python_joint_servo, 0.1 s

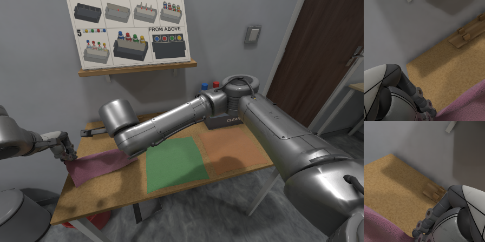R joints 86 30 -81 120 49 -91 110, 567 84 132, 0 7 -100, 100 1 0, 0, tips 18 44 133, 26 54 136, 6 56 132, -12 52 132. L joints 89 84 -92 119 -115 53 -111, 564 277 122, 0 -6 -100, -100 -2 0, 0, tips 18 -46 132, 26 -53 135, 6 -58 132, -11 -51 132. Torso joints 610. Base. Head -15 38. Camera 139 -20 552, 76 -21 -62, -26 -97 0
right.servo_j([1.496, 0.519, -1.408, 2.094, 0.853, -1.592, 1.916])
right.gripper.move(0.000)
right.move_thumb(0.018, 0.044, 0.133)
right.move_index(0.026, 0.054, 0.136)
right.move_middle(0.006, 0.056, 0.132)
right.move_ring(-0.012, 0.052, 0.132)
left.servo_j([1.559, 1.460, -1.601, 2.078, -2.006, 0.919, -1.938])
left.gripper.move(0.000)
left.move_thumb(0.018, -0.046, 0.132)
left.move_index(0.026, -0.053, 0.135)
left.move_middle(0.006, -0.058, 0.132)
left.move_ring(-0.011, -0.051, 0.132)
torso.move(0.610)
base.move(0.000, 0.000, 0.000)
head.move(-0.262, 0.663)

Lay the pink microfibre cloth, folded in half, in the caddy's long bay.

right.servo_j([1.507, 0.524, -1.393, 2.093, 0.871, -1.597, 1.908])
right.move_thumb(0.022, 0.076, 0.116)
right.move_index(0.018, 0.031, 0.124)
right.move_middle(0.006, 0.052, 0.130)
left.servo_j([1.576, 1.469, -1.592, 2.064, -1.958, 0.921, -1.974])
left.move_thumb(0.021, -0.075, 0.117)
left.move_index(0.019, -0.031, 0.124)
left.move_middle(0.006, -0.056, 0.131)
